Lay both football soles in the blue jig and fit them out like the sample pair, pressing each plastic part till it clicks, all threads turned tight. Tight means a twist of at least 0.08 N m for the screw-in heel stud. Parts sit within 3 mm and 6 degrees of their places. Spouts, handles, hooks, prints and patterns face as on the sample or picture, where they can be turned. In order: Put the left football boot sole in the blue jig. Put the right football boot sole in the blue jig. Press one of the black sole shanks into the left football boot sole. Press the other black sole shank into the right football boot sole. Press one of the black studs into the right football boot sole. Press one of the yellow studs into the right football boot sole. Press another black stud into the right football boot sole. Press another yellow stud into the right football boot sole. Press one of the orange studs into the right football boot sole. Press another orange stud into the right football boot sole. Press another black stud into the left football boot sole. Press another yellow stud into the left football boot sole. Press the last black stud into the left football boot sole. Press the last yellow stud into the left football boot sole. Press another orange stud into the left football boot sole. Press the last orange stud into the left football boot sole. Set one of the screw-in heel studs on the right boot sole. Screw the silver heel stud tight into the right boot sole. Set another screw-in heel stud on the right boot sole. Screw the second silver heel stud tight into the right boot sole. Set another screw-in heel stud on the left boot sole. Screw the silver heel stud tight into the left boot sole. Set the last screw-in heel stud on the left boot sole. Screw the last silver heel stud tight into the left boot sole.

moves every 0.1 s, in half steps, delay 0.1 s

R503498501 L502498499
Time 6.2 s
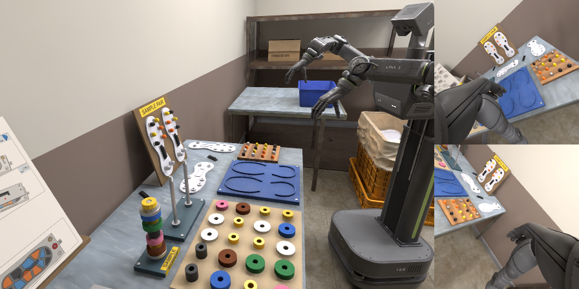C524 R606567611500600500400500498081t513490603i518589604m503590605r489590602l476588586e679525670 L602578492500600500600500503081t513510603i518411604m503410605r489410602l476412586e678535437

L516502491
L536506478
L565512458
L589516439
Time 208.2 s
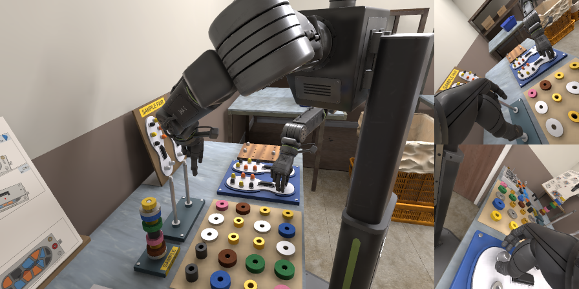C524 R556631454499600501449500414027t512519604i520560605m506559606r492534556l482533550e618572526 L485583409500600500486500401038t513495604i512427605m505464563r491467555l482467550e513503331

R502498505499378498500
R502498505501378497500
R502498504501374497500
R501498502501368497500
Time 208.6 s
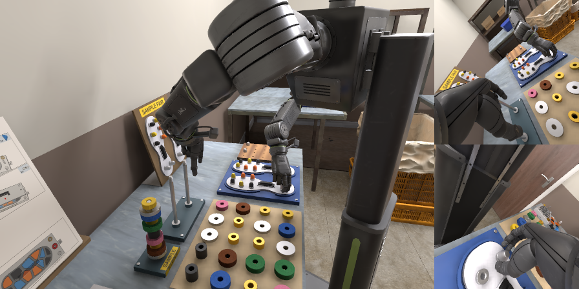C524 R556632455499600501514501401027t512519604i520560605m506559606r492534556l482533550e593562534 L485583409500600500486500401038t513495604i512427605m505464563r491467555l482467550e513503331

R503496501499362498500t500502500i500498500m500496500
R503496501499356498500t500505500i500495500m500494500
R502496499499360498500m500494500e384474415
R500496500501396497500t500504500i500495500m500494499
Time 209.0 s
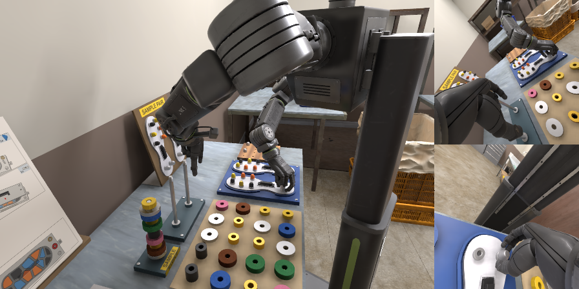C524 R557632455499600500578501437021t512522604i520557605m506555606r492534556l482533550e572558527 L485583409500600500486500401038t513495604i512427605m505464563r491467555l482467550e513503331

Rt500499500i500495500m500494500
Ri500495500m500494500
Ri500495500m499500500
Ri500495500
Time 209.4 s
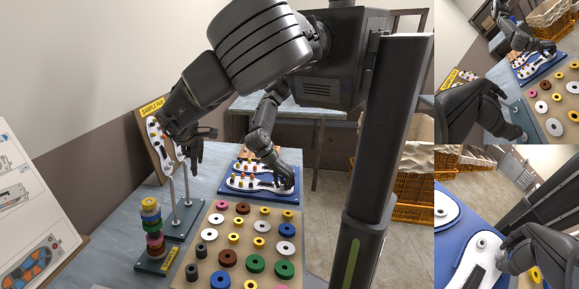C524 R556631455500600500595500467016t513522605i520551605m506549606r492534556l482533550e562555519 L485583408500600500486500401038t513495604i512427605m505464563r491467555l482467550e513503331

Ri500495500
R502500499500524500500t500504499i500498499m500497499
R502502499500566500500t501509498i499497498m500494498r500500498l500500499e541508543
R503502501500606500500l500500498
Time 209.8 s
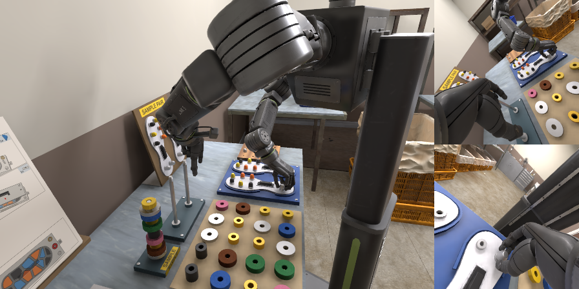C524 R556631455500600500594500466015t512521604i520548606m505550605r492534556l482533550e562555519 L485583409500600500486500401038t513495604i512427605m505464563r491467555l482467550e513503331

R503502503498630501500i499497499r500500497
R503502503498638501500t502509498i499496498l501500498
R503500501498638501500t502510497i499495498m500495498r500500498l501501498
R503500501498634501500t503512497r500500498
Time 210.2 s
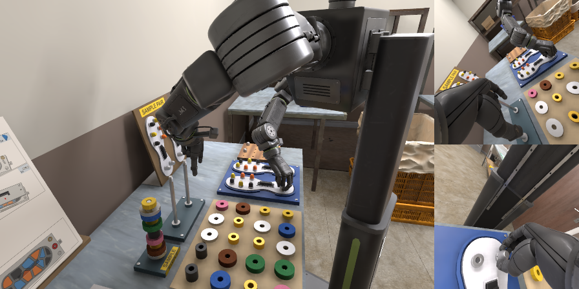C524 R556632455500600501548501412013t511523604i520548605m505549605r492534553l482533548e575558530 L485583409500600500486500401038t513495604i512427605m505464563r491467555l482467550e513503331

R503500501498628501500t503513497i499494498m500493497r500500498l500500498
R503500501496624502500t503514497i499493498m500492497r500500498l500500498
R503500501496622502500r500500498
R504500500498626501500r500500498l500500498
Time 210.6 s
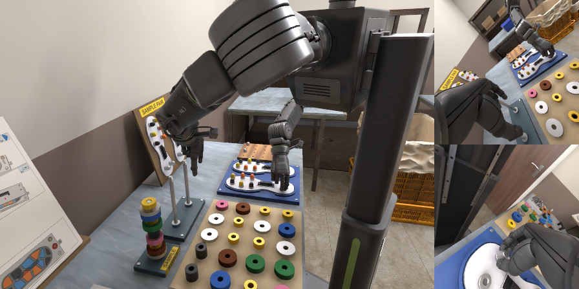C524 R556632455500600501480501402012t512524604i520548605m506548605r492534550l482534545e596563535 L485583409500600500486500401038t513495604i512427605m505464563r491467555l482467550e513504331

R505500502499630503500t503514496r499501498
R505500502501634502500
R506500504501638502500
R506500504501642502500
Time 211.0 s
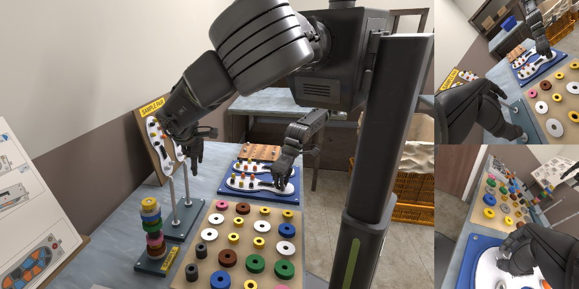C524 R556631454500600499421500438012t512524604i520548605m506549605r491534548l482534544e622573524 L485583409500600500486500401038t513495604i512427605m505464563r491467555l482467550e513504331

R508502503501646502500m499492496r500501499l500501499e613526315
R508502503503648501500t502507498i499497499m499496498l500501500
R508500503502648499500t500499500i500499500m500499500r500499500l500500501
R510500502502626499500i500501500m500501500r500499501l500499501e534494313
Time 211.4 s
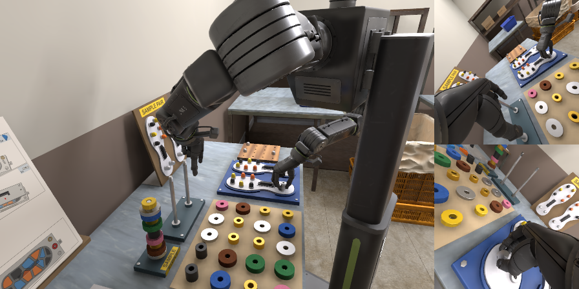C524 R556632455500600499401500512013t512524604i520549605m505549605r491535548l482534543e641578498 L485583409500600500486500401038t513495604i512427605m505464563r491467555l482467550e513503331

R510498502502582499500t500498500i500501500m501501500e519488365
R507498501503518501500t500498500i500502499m500501499
R505500502503450501500t500497500i500502499m500501499
R505500502502398499500t501495500i500509499m500508498r500500502l501500501
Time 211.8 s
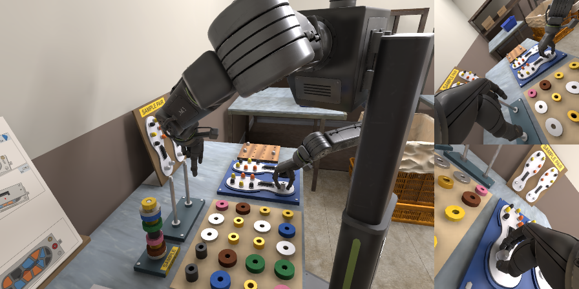C524 R556631455500600499413500549018t511522604i520551605m506553606r492534549l482533544e645577475 L485583408500600500486500401038t513495604i512427605m505464563r491467555l482467550e513503331

R503500501502370499500t501497500i499510500m499508499r500500503e466500677
R501498502500358500500t501499500i499507500r500499503l500499504
R501500502500356500500i500502500m499501500r500499503
R502500504500358500500t500501500i500499500r500500502
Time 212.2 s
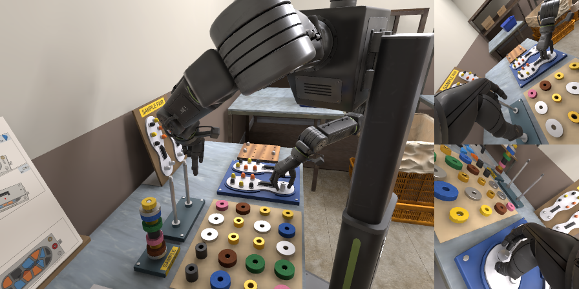C524 R556631454500600501400500492030t512518604i520560605m505561605r492534551l482533546e642578498 L485583409500600500486500401038t513495604i512427605m505464563r491467555l482467550e513503331

R504500505499360498500m500498500r500500502
R504498505499364498500l501500501
R505498507499368498500r500500502l501500501
R502498505499372498500l501500501
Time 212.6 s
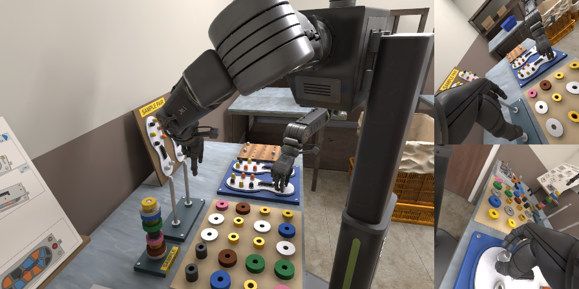C524 R556632454499600501434500425028t512519604i520560605m505559605r492533554l482532548e622573524 L485583409500600500486500401038t513495604i512427605m505464563r491467555l482467550e513503331

R502500505499376498500
R500500504498378496500r500501501l500500501
R502498504499376498500
R501498502499370498500
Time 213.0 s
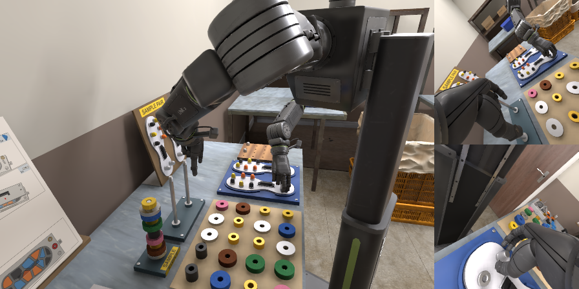C524 R556632455499600501505501400027t512519604i520559605m505559605r492534555l482532550e596564534 L485583409500600500486500401038t513495604i512427605m505464563r491467555l482467550e513503331

R503498501499364498500
R503496501501358497500t500504500i500496500m500496500
R502496499501354497500
R502496499501376497500t500504500m500496500e395474424
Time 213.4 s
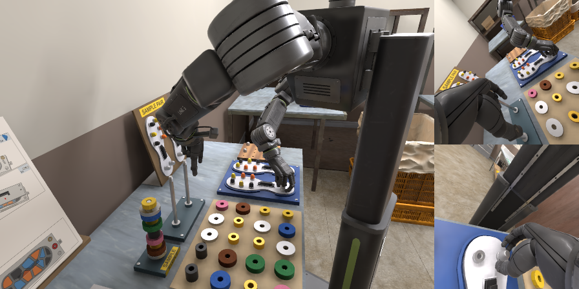C524 R557632455499600500571501429024t512521604i520558605m505557605r492534556l482532550e575559529 L485583409500600500486500401038t513495604i512427605m505464563r491467555l482467550e513503331

R500496500501418497500t500504500i500496500m500496500
Rt500499500m500496500
Ri500496500m500496500
Ri500496500m500496500
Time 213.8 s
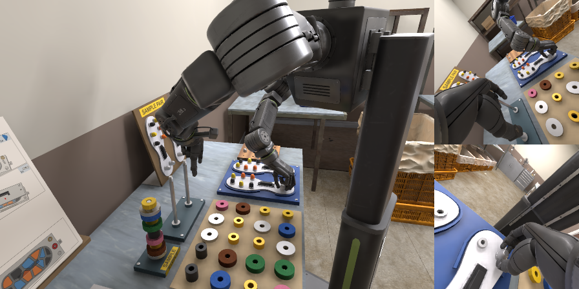C524 R556631455500600500594500466017t513523604i520554605m505553605r492534556l482532550e562555519 L484583408500600500486500401038t513495604i512427605m505464563r491467555l482467550e513503331

Ri500496500m500501500
R502500499i500496500m500501500
R502500499500508500500
R502500499498544501500t501506499i499499499m500497499r500500499
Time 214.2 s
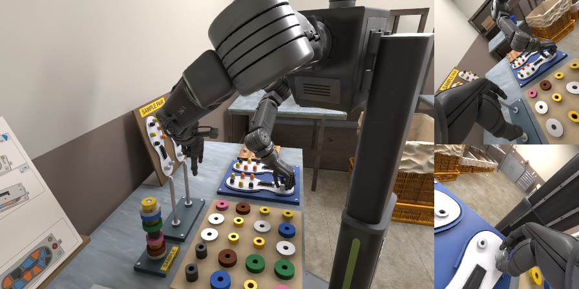C524 R556631455500600500595500468017t512522604i520550605m505552605r492534556l482532550e561555519 L485583409500600500486500401038t513495604i512427605m505464563r491467555l482467550e513503331

R502502499498588501500t501509498i499498498m500495498r500500497l501500498
R503502501498622501500t501507499i499499499m500496499e589514572
R505502502500636500500t501507499i500497499m500497499l501500498
R503500501500638500500t501508498i500496499m500496499r500500498l500500498
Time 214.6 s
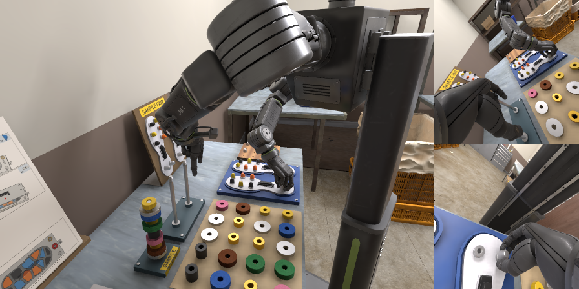C524 R556632455500600500571500429014t512524604i519550604m505550605r492534553l483532548e569557526 L485583409500600500486500401038t513495604i512427605m505464563r491467555l482467550e513503331

R503500501498636501500t502509498i499495499m500495498r500500498
R503500501498630501500t503511497m500494498r500500498l500500498
R503500501496624502500t503512496i499495498m499493497r500500498l501501498
R503500501496622502500t503513496i499494498r500500498
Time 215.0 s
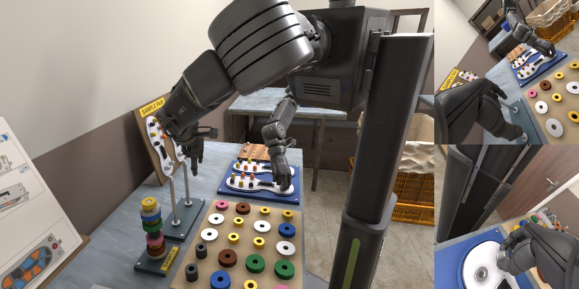C524 R556632455500600501505501400013t512524604i520549605m506550605r492534551l482532546e587560535 L485583409500600500486500401038t513495604i512427605m505464563r491467555l482467550e513503331

R504500500496624502500r500500498l500501498
R504500500499628503500r500500498
R503500503501628502500r500501498
R504500505501608502500
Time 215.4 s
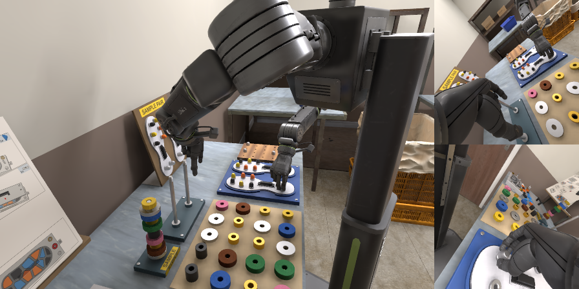C524 R556632454501600499441500419012t512524604i520549605m505550604r492534549l482534544e612569531 L485583409500600500486500401038t513495604i512427605m505464563r491467555l482467550e513503331

R504500505501584502500
R504500505503564501500
R505500502503554501500
R505500502503550501500r499501499l500501499
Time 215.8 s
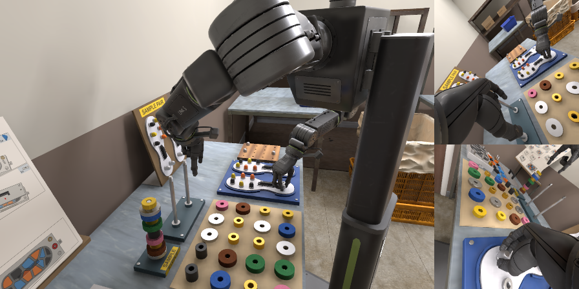C524 R556632455500600499411500455012t512525604i520549605m504550605r492535548l482534544e630575517 L485583408500600500486500401038t513495604i512427605m505464563r491467555l482467550e513503331

R504500500501554502500
R504500500500578500500
R504500500500606500500t502509498i499495498m500495498e558514354
R504500500502630499500t500503499i500498499m500498499
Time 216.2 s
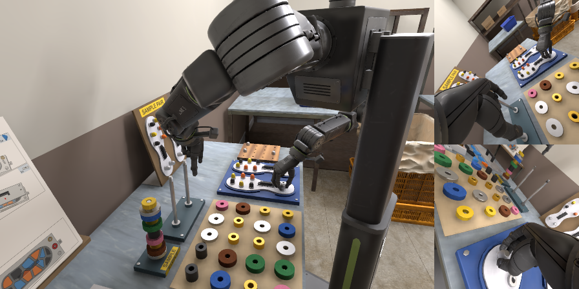C524 R556632455500600499401500487012t512525604i520549605m504550605r491535547l482535543e638577505 L485583409500600500486500401038t513495604i512427605m505464563r491467555l482467550e513503331

R504500500502634499500t500499500i500501500m500501500e529504317
R507500501502602499500t500499500i500502500m500501500
R507498501503560501500t501498500i500502500m500501500
Rt501497500i500502500m500501500
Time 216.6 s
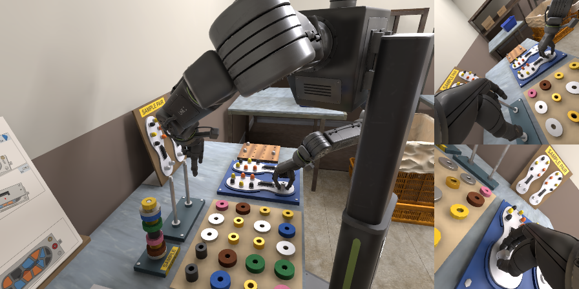C524 R556632455500600499413500549016t512524604i520551605m505553605r491536547l482535543e644578480 L485583408500600500486500401038t513495604i512427605m505464563r491467555l482467550e513503331

Rt500495500i500506500m500505499r500500501l500500501
Rt500497500i499508500m500506499l501498502
R500498500500494500500i499507500r500499505l500499504
R499498498500458500500i500503500r500499503l500499503
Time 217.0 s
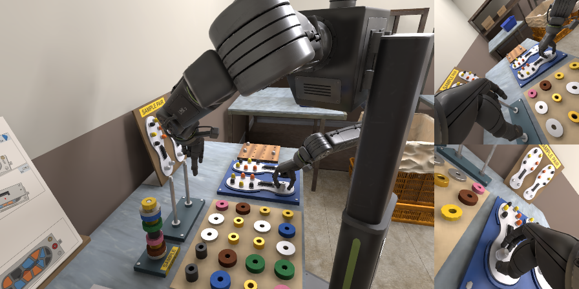C524 R557632455499600500416500555026t512520604i520558605m505558604r491535548l482533544e645578475 L485583409500600500486500401038t513495604i512427605m505464563r491467555l482467550e513503331

R498498501500418500500t501500501m501500501
R499500503500386500500i500499500r500498503l500500501e478500654
R502500504500370500500l501500501
R502500504500364500500l501500501
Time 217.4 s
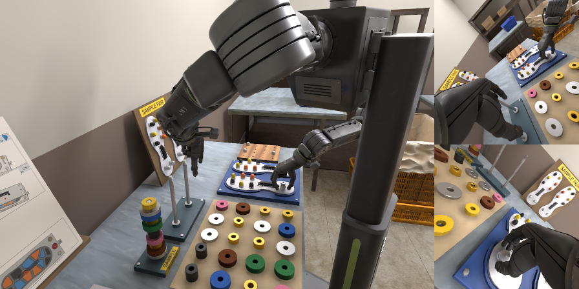C524 R556632454500600500401500515027t513520605i520560605m505559605r491533552l482533547e644578488 L485583408500600500486500401038t513495604i512427605m505464563r491467555l482467550e513503331

R503498503500364500500r500500501l500500501
R503498503499366498500r500501501l500500501
R504498505499370498500l500500501e361452651
R502498505497374499500r500501501l500500501
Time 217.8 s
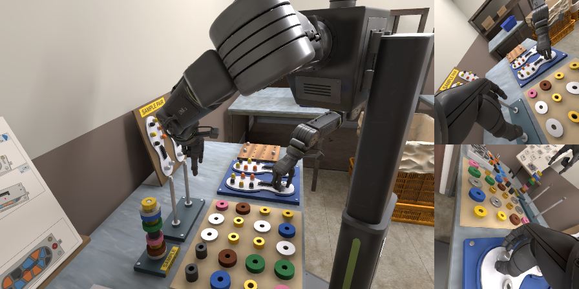C524 R556631454499600501417500444027t513520605i520559605m506559605r491533554l482533548e632576515 L485583409500600500486500401038t513495604i512427605m505464563r491467555l482467550e513503331

R503500507497376499500l500500501
R502500505499380498500
R502500505499384498500l501500501
R502498505501386497500e343442521
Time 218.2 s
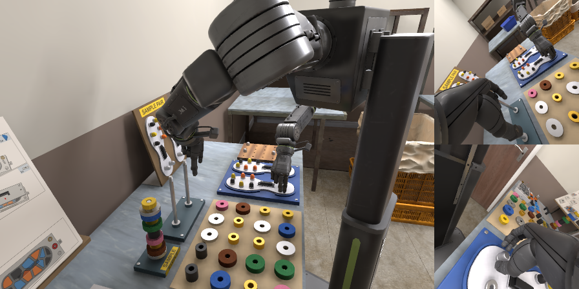C524 R556632454499600500470500404027t513520605i520559605m506559605r492534555l482533549e607567533 L485583409500600500486500401038t513495604i512427605m505464563r491467555l482467550e513503331

R502498505501384497500
R502498504501378497500
R501498502499372498500t500503500i500498500m500497500
R502496499499368498500t500506500i500496500m500495500
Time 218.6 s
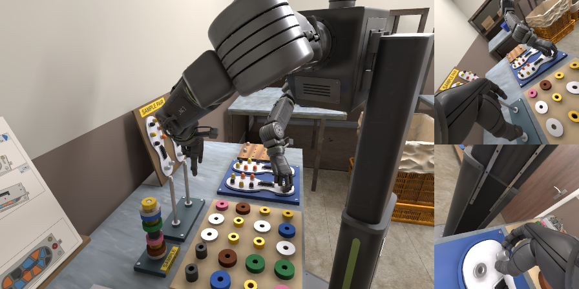C524 R556632455499600501534501406027t513520605i520559605m506559605r492534555l482533550e584559534 L485583409500600500486500401038t513495604i512427605m505464563r491467555l482467550e513503331

R502496499499372498500i500496500m500494500
R502496499499404498500t500505500i500496500m500494500
R502496499499444498500t499500500i500496500m500494500
Ri500496500m500494499
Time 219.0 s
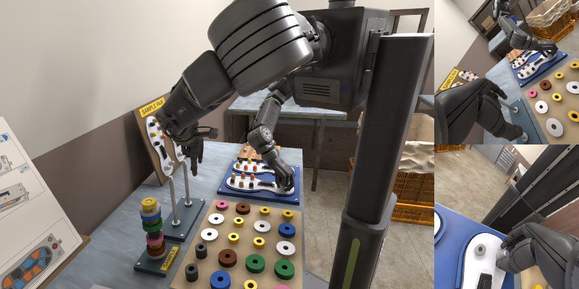C524 R556632455499600500582501443017t513524605i520555605m506552606r492534555l482533550e567556525 L484583409500600500486500401038t513495604i512427605m505464563r491467555l482467550e513503331

R502498499i500495500m500499499
Ri500495500
Ri500495500
R502500499500522500500t500504499i500499500m500498500
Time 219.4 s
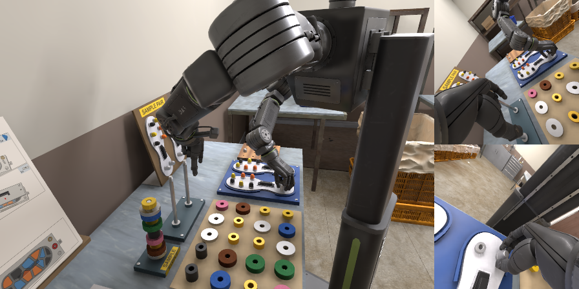C524 R556632455500600500586500449015t513523605i520550605m506551605r492534555l482533550e565555523 L485583409500600500486500401038t513495604i512427605m505464563r491467555l482467550e513503331

R502500499500562500500t500510498i499498499m499496499
R503502501500600500500t501516496i499495498m499494498r500500497l500500498
R503502501500622500500t502518494i499493497m499492496
R504502500498628501500t502515496m500493497
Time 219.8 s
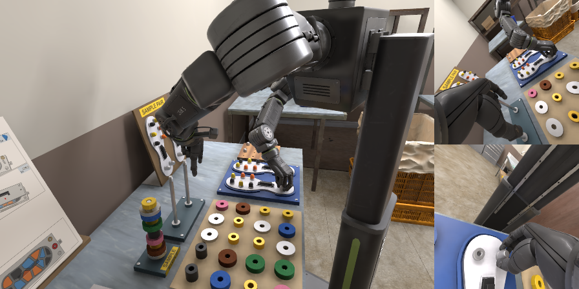C524 R556632455500600501564501423012t512525605i520549605m505550605r492534554l482533549e571557527 L484583409500600500486500401038t513495604i512427605m505464563r491467555l482467550e513503331

R504500500498624501500t503515495r500500498l501500498
R504500500498618501500r500500498
R503500501498614501500m500492497r500500498l501500498
R503500501498614501500r500500498l500500498
